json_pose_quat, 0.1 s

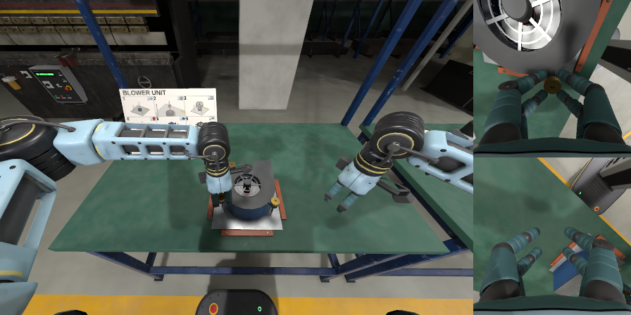R 360 -289 154, -1 0 -100, -60 80 0, 35, tips 18 -26 131, 19 26 131, -19 25 131, -19 -25 131. L 390 48 111, 0 0 -100, -98 -22 0, 14, tips 19 15 131, 19 -15 131, -19 -15 131, -19 15 131. Base. Head 0 46. Camera 134 -1 551, 70 0 -72, 0 -100 0
{"right": {"position": [0.360, -0.289, 0.154], "rotation": [0.003, 0.316, -0.949, 0.001], "gripper": 0.035, "thumb": [0.018, -0.026, 0.131], "index": [0.019, 0.026, 0.131], "middle": [-0.019, 0.025, 0.131], "ring": [-0.019, -0.025, 0.131]}, "left": {"position": [0.390, 0.048, 0.111], "rotation": [0.000, -0.780, 0.625, 0.002], "gripper": 0.014, "thumb": [0.019, 0.015, 0.131], "index": [0.019, -0.015, 0.131], "middle": [-0.019, -0.015, 0.131], "ring": [-0.019, 0.015, 0.131]}, "base": [0.000, 0.000, 0.000], "head": [0.000, 0.800]}

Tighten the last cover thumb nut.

{"right": {"position": [0.360, -0.290, 0.154]}, "left": {"position": [0.389, 0.048, 0.112], "rotation": [0.001, -0.946, 0.325, 0.001]}}
